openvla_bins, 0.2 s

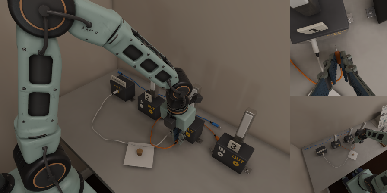R 121 154 754, 13 67 73, 73 43 -52, 10. Camera 643, 1 -79 -62

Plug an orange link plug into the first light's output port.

133 128 129 128 128 128 0
